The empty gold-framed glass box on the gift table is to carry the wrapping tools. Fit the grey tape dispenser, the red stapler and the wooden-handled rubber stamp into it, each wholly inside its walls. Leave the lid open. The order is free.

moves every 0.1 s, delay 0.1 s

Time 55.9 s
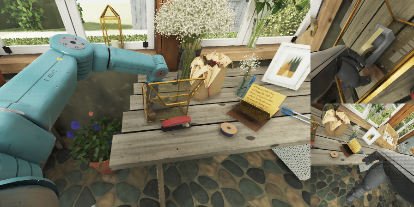C539 R574523280500600500560500580096t515488623i521606624m504606625e603501207 L490606386485595473520476405036t514480624i522427626m504430625e442532338

L500499500i499500500
L500491498
L501482495
L501472496t500499500
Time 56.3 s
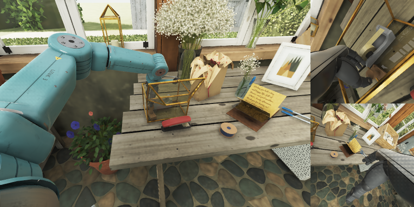C539 R574523280500600500560500580096t515488623i521606624m504606625e603501207 L490604385485595473520476405039t515481624i521426625m504427625e441531338

L501465498e497482496
L503456499500500500500t500499500
L506451497501500500500
L514450495504499501500
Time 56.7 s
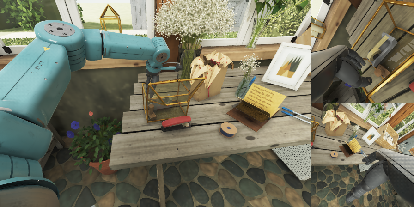C539 R574523280500600500560500580096t515488623i521606624m504606625e603501207 L491588384485595473520476405038t515480624i521426625m504427625e440524337

L521451493506499501500
L525453492506499501500e520476492
L527454491507499501500e523475490
L529456488507499501500
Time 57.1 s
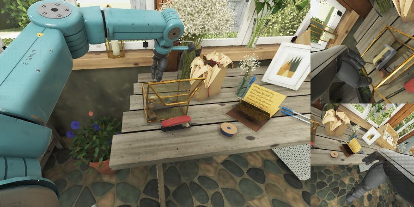C539 R574523280500600500560500580096t515488623i521606624m504606625e603501207 L499567381484597481522485404038t515480624i521426625m504427625e445515334

L531459485507500501500
L535466480507500501500
L538472475506501500500
L540481471505501500500e532486485
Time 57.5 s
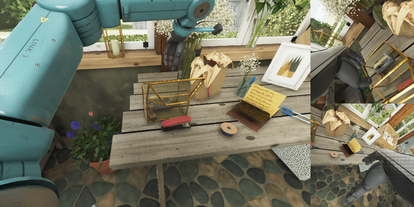C539 R574522280500600500560500580096t515488623i521606624m504606625e603501207 L514551374483598491522495403038t515480624i521426625m504427625e456507330

L541489468505501499500
L541497465504502499500
L540503464503502499500
L539508465503502498500e530500486
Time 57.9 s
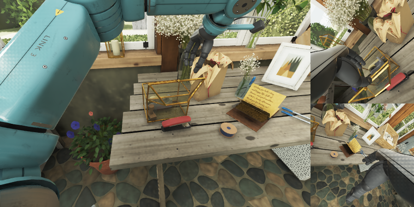C539 R574523280500600500560500580096t515488623i521606624m504606625e603501207 L531547361484599498520501402038t515480624i521426625m504427625e470503324

L538513465503502498500e529500484
L536521467503502498500
L533528471503502498500
L526538479504501498500
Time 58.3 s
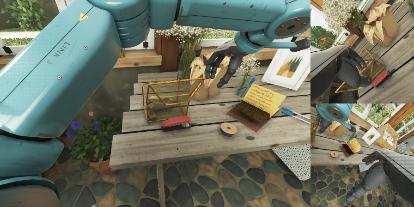C539 R574523280500600500560500580096t515488623i521606624m504606625e603501207 L547554347487599504517506402038t515480624i521426625m504427625e483504318

L519546487505501498500
L510551497505500499500
L501552505505499499500e508521505
L496552510504499499500e505522507
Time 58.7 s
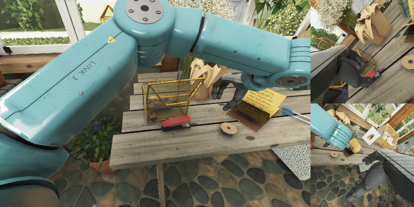C539 R574523280500600500560500580096t515488623i521606624m504606625e603501207 L554574343489599511517512402038t515480624i521427625m504427625e491513317

L494551513504499499500e502529511
L491550517505499500500e499535514
L489546521506499500500e496539515
L488539525506500500500e493535514
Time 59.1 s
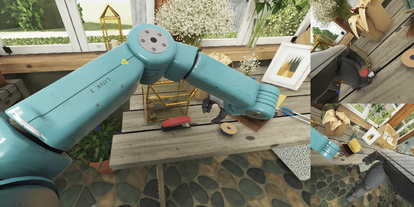C539 R574523280500600500560500580096t515488623i521606624m504606625e603501207 L551595349489598517518519404038t515480624i521427625m504427625e492525321

L487530527506500500500e491529512
L487522526506500501500e491522509
L489516524505500501500e492517507
L491512521504500500500e493515506
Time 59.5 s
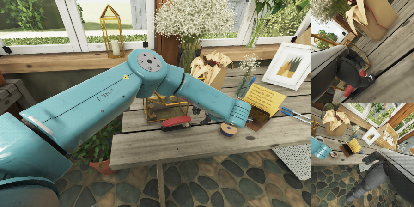C539 R574523280500600500560500580096t515488623i521606624m504606625e603501207 L545607360488596525518527406038t515480624i521427625m504427625e489538326

L493508516503500500500e493512505
L496504509
hold
hold
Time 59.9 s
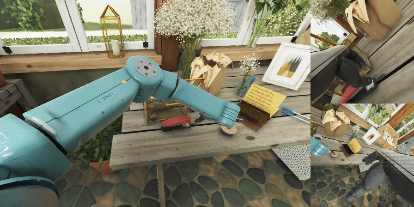C539 R574523280500600500560500580096t515488623i521606624m504606625e603501207 L543610366487595528518530406038t515480624i521427625m504427625e486542328

L499500500
hold
Lt500503500i500497500m500496500
L497502500499500499500i500496500
L494504500499501497500t500503500
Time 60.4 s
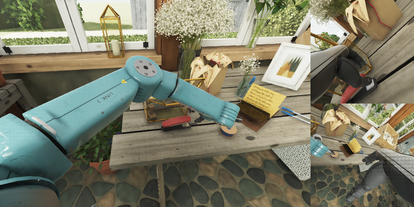C539 R574523280500600500560500580096t515488623i521606624m504606625e603501207 L543610366487595529518531407039t515481624i521426625m504426625e486542328

L491506500498501495500
L490506500497501494500
L488506500497502494500
L486506499498502495500
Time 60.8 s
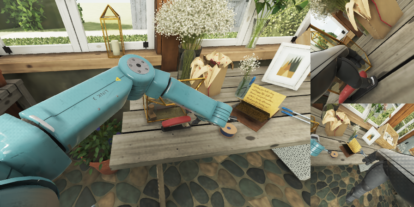C539 R574523280500600500560500580096t515488623i521606624m504606625e603501207 L540612366494596526519527405045t515483624i521423625m504423625e481542331

L487505498498501496500
L489503498499500497500
L494501499
hold
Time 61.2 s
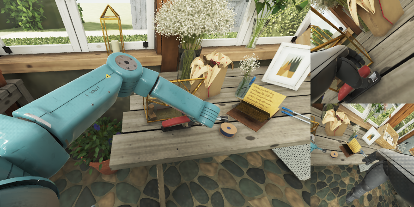C539 R574523280500600500560500580096t515488623i521606624m504606625e603501207 L535614365501597524519523405045t515483624i521423625m504423625e473542334

L500500500
hold
Lt500497500i500503500m500502500
Lt500494500i500505500m500504500
Li500505500m500504500
Lt500496500i500505500m500504500
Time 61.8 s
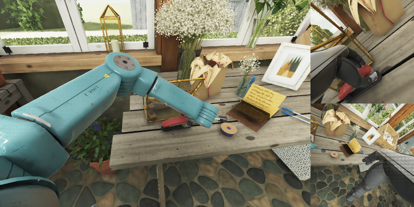C539 R574523280500600500560500580096t515488623i521606624m504606625e603501207 L534614365501597524519523405038t515480624i521426625m504426625e472542335

Lt500496500i500505500m500504500
Li500505500m500504500
Lt500501500i500505500m500504500
Li501500500m500504500
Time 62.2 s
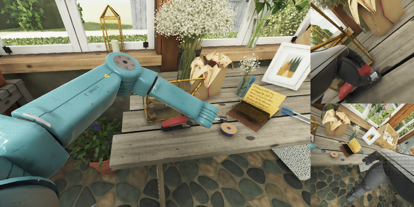C539 R574523280500600500560500580096t515488623i521606624m504606625e603501207 L534614365501597524519523405031t515477624i521432626m504430625e472542335

Lt501491498i500505498m500502499
Lt502479495i500511497m501503499
L500500499t503473492i499516495m501507497
L503500495i499516495
L507500491500499500500t502477493i499518495m500509497
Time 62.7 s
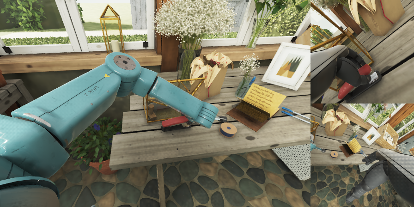C539 R574523280500600500560500580096t515488623i521606624m504606625e603501207 L534614365501597524519523405027t515474624i522433625m504431625e472542335

L511499486m500510497
L513499483500498500500m500510497e516499493
L513499481500498500500
L514499481500498500500
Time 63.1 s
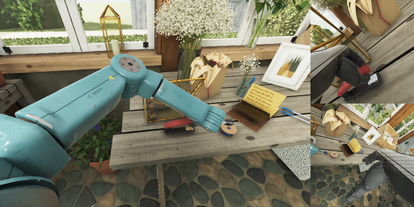C539 R574523280500600500560500580096t515488623i521606624m504606625e603501207 L538614360500597524520523405024t514472623i522435625m504431625e477543333

L513500482499498500500
L512500484499498500500
L510500487
L507499489500499500500
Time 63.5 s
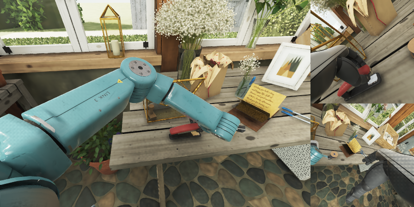C539 R574523280500600500560500580096t515488623i521606624m504606625e603501207 L543614352500597523523523405024t514472623i522435625m504432625e484544329

L503499494
hold
L501500500
hold
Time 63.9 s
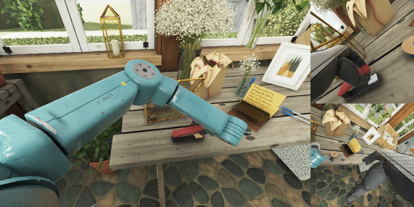C539 R574523280500600500560500580096t515488623i521606624m504606625e603501207 L545614350499597524524523406024t514472623i522435625m504432625e486545328

Lt503484495i499512496m500507497
Lt501494499i500504499m500503499
Lt500501500i500499500m500499500
Lt500501500
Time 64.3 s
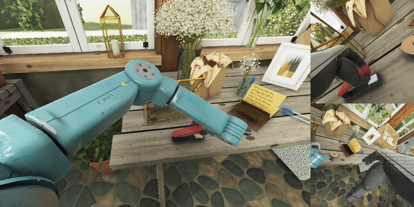C539 R574523280500600500560500580096t515488623i521606624m504606625e603501207 L545614350499597523524523406025t514473624i521435625m504432625e486545328

Lt500501500i500498500m500498500
Lt500501500i500498500m500497500
Lt500505500i500493500m500494500
Lt501510500i500489500m500492500
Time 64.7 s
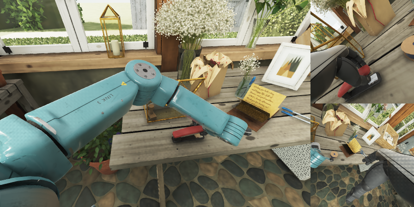C539 R574523280500600500560500580096t515488623i521606624m504606625e603501207 L545614350499597523524523406030t514476624i522432625m504429625e486545328

Lt501511500i499490500m500495500
Lt501506500i500495500m500497500
Lt500501500i500499500
hold
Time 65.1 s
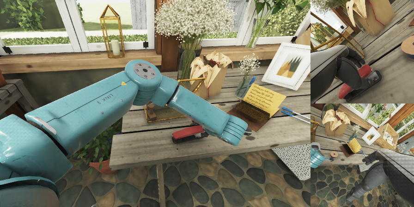C539 R574523280500600500560500580096t515488623i521606624m504606625e603501207 L545614350499597523524523406049t515486624i521421625m504422625e486545328

hold
L499500500497501498500
L499499500493503495500
L499498500491504494500e483493510
L499499501490504494500
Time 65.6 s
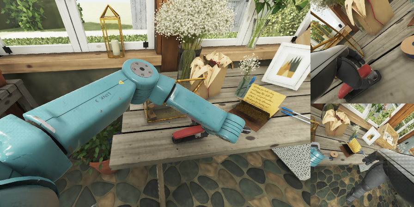C539 R574523280500600500560500580096t515488623i521606624m504606625e603501207 L545614349503598519523518404048t515485624i521421625m504422625e483544330

L500500501490504494500
L499499500491504494500
L499499500492503495500
L500500500493502496500
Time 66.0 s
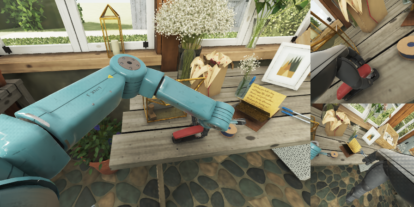C539 R574522280500600500560500580096t515488623i521606624m504606625e603501207 L545614349512599505518502402048t515485624i521421625m504422625e476542333

L500500500495501498500
hold
hold
hold
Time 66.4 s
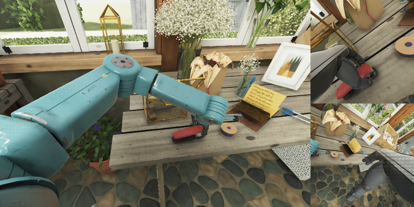C539 R574522280500600500560500580096t515488623i521606624m504606625e603501207 L545613349516599497516495401048t515485624i521421625m504422625e472543335

L500501504500496499500t500495500i500505500m500505500
L501501506500492499500
L501501504500494500500t500495500i500505500m500505500
Lt500496500i500505500m500505500
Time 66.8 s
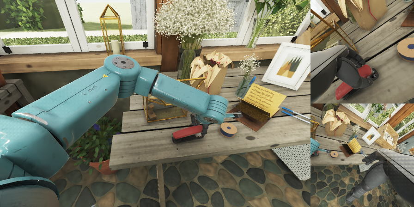C539 R574522280500600500560500580096t515488623i521606624m504606625e603501207 L546614350517599498521494402042t515482624i521425625m504425625e473543334

Li500505500m500505500
Lt500497500i500505500m500505500
Lt500497500i500505500m500505500
Lt500501500i500505500m500502500
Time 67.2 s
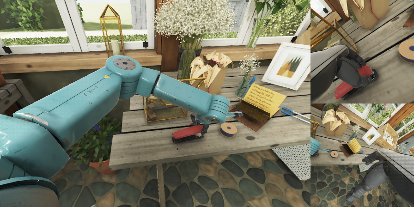C539 R574522280500600500560500580096t515488623i521606624m504606625e603501207 L546614350517599498523494403033t515479624i521431625m504431625e474544334

Li500505500m500499500
L500500500t501486497i499508497m500505498
Lt503471491i499516494m500510496
L500498500t504461485i499522491m500513495
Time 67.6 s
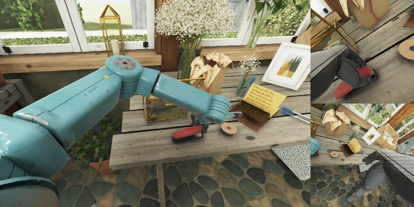C539 R574522280500600500560500580096t515488623i521606624m504606625e603501207 L546614350517599498523494403029t515478624i521435625m504433625e474544334

L500491499
L500482498i499523491m501513496
L500473495m501513495e498483500
L500465493501499501500t504464486m501514495e501478498
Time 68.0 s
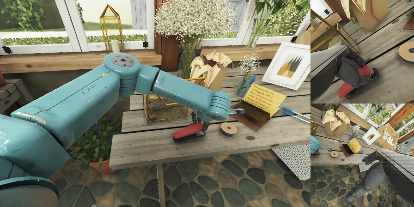C539 R574522280500600500560500580096t515488623i521606624m504606625e603501207 L545609350517599498523494403027t515476624i522435625m504432626e473542334

L500457488501498502500e502476497
L500452485500498503500e505474495
L499449483500498503500e504472494
L498447483500497503500e505471492
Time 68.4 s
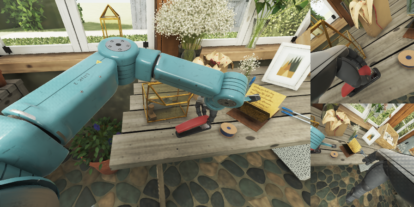C539 R574523280500600500560500580096t515488623i521606624m504606625e603501207 L545591345515599500525496403027t515476624i523435625m505432626e474532333

L498447484500498503500e505472491
L498447486500499503500e504466488
L496447491499499503500e500458484
L494446496499500503500e494457483
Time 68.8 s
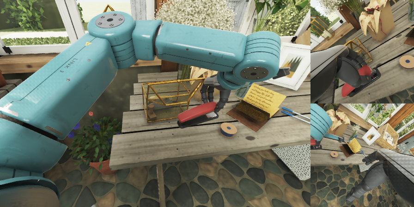C539 R574523280500600500560500580096t515488623i521606624m504606625e603501207 L544569338511599501528497404027t515476624i523435625m505432626e475520330

L491447504499503502500e488467488
L489448513498505501500t505464486m500515494e483473491
L486453522498506500500e479478494
L485457529497508499500e478485498
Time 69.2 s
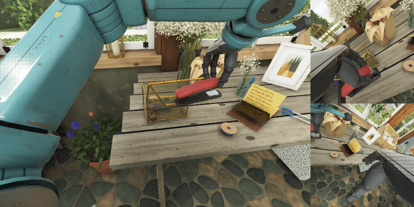C539 R574523280500600500560500580096t515488623i521606624m504606625e603501207 L540546341510600498524496403027t515476624i523435625m505433626e470504324

L484464536497509499500e478495503
L482473543497509498500e481501506
L483488548496507498500e485507508
L484502549496504498500
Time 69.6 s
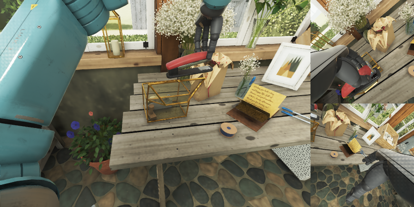C539 R574523280500600500560500580096t515488623i521606624m504606625e603501207 L533533357512599492511490401027t515476624i523435625m505433626e461501325

L486517547496501498500
L489527544496499498500
L491535540497497498500
L493539535498496499500t506463486
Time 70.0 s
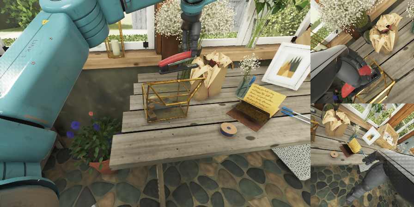C539 R574523280500600500560500580096t515488623i521606624m504606625e603501207 L528541377515598485510483402027t515476624i523435625m505433626e458508330

L495539530498495499500
L496536526498495498500
L497532522498495499500
L498528518499495499500
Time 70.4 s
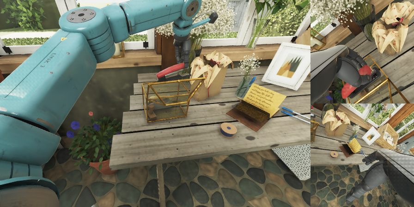C539 R574523280500600500560500580096t515488623i521606624m504606625e603501207 L526558389518597482516479404027t517476624i523435625m505433626e460518334

L499523513499496499500
L499518510
L499510505500499500500
hold
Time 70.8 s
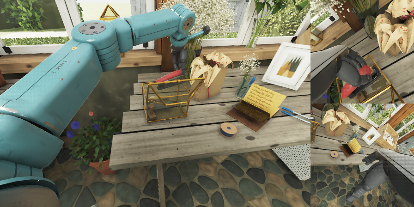C539 R574523280500600500560500580096t515488623i521606624m504606625e603501207 L525567395520596481520477405027t517476624i523435625m505433626e462524335

L500499500
hold
hold
hold
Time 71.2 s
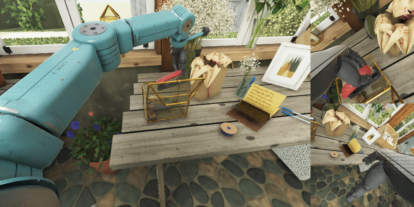C539 R574523280500600500560500580096t515488623i521606624m504606625e603501207 L525567395521596482520478405027t517476624i523435625m505433626e462524335

L500499499e502492498
Le503486496
Le504483495
Re500500500 Le505484494
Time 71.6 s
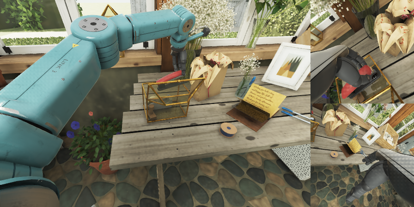C539 R574523280500600500560500580096t515488623i521606624m504606625e603501207 L526567395521596482520478405027t517476624i523435625m505433626e463522334

Le506486494
Le507485493
Le508486493
Lt504464486m500515493e507487492
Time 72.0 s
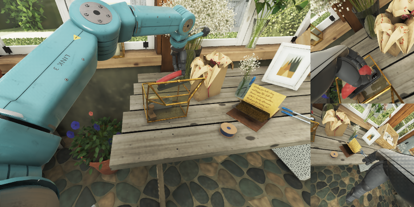C539 R574523280500600500560500580096t515488623i521606624m504606625e603501207 L526567395521596482520478405027t517476624i523435625m505433626e464515332

Le509488492
Le510490493
hold
hold
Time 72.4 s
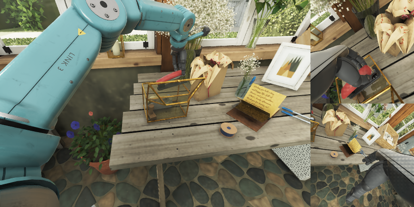C539 R574523280500600500560500580096t515488623i521606624m504606625e603501207 L525567395521596482520478405027t517476624i523435625m505433625e467510328

hold
hold
L497508499499500501500
L495517498499501502500e491507505
L495526498e490512509
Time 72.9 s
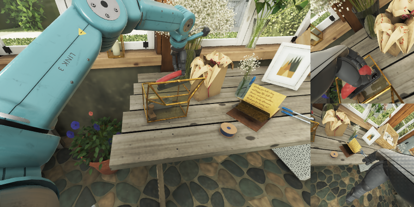C539 R574523280500600500560500580096t515488623i521606624m504606625e603501207 L525568395520596482520477405027t517476624i523435625m505433625e467510328

L497533499e489517509
L499540500e492522511
L500541500500500500500e494526511
L500541500e494528509
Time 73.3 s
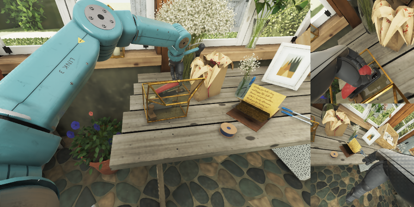C539 R574523280500600500560500580096t515488623i521606624m504606625e603501207 L524582394519596481520477405027t517476624i523435625m505433625e464517333

L500541500e497529508
L500538500e498528506
L500534500e499527505
L503527500500501501500
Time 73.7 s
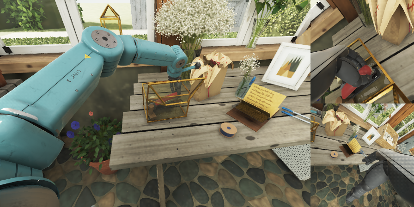C539 R574523280500600500560500580096t515488623i521606624m504606625e603501207 L524600394519596481520477405027t517476624i523435625m505433625e462530336

L505521501500502502500
L506514501
L503510500499501502500t502463486
L501506500
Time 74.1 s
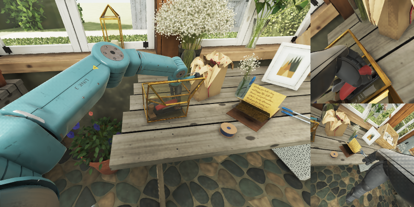C539 R574523280500600500560500580096t515488623i521606624m504606625e603501207 L525609394517597481518478404027t518476624i523435625m505434625e465537337

L500502500500500500500
hold
hold
L500501500t501471491i497517494m500510496
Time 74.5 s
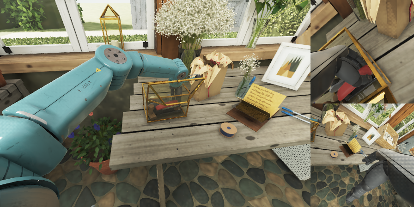C539 R574523280500600500560500580096t515488623i521606624m504606625e603501207 L526611394517597480518477404027t517476624i523435625m505434625e466538336

Lt500490498i499506499m500504499
Lt500501500i501500500m500499500
Lt500501500i501499500m500499500
Lt500501500i501498500m500498500
